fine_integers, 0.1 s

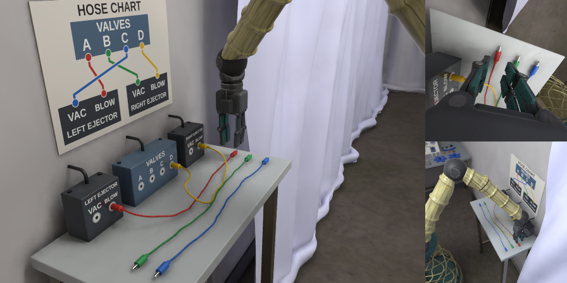R 698 -417 967, 0 0 -100, -100 4 0, 32. Camera 305 540 1384, 40 -83 -38, -91 -42 -2
69846,-41693,96743,21746,-22637,48,3194

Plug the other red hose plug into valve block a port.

69951,-41679,95712,21777,-22668,70,3194
